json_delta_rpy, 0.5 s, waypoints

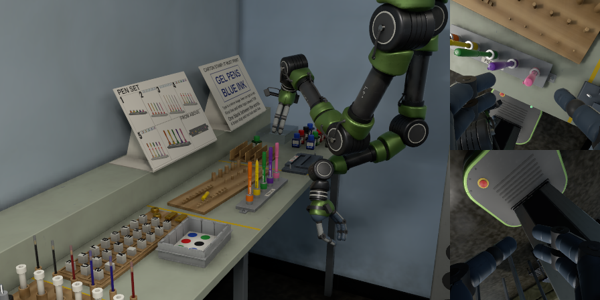R 250 43 735, -50 -6 -87, -44 -84 32, 17, tips 0 -18 145, 12 16 147, -12 16 147. L 512 -79 1059, 16 23 -96, 27 -94 -18, 62, tips 0 40 145, 12 -39 147, -12 -39 146. Base. Camera -111 1621 1545, 42 -86 -30, -90 -44 0

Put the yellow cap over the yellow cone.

{"right": {"position": {"x": -0.2, "y": -0.3, "z": -0.1}, "index": {"index_x": 0.0, "index_y": -0.1, "index_z": 0.0}, "middle": {"middle_x": 0.0, "middle_y": -0.1, "middle_z": -0.5}}, "left": {"position": {"x": 104.2, "y": 56.5, "z": 28.6}, "rotation": {"roll": 35.6, "pitch": 5.4, "yaw": -53.8}, "thumb": {"thumb_x": 0.0, "thumb_y": -0.4, "thumb_z": 0.4}, "index": {"index_x": 0.0, "index_y": -0.3, "index_z": 0.0}, "middle": {"middle_x": 0.0, "middle_y": -0.3, "middle_z": 0.0}}}
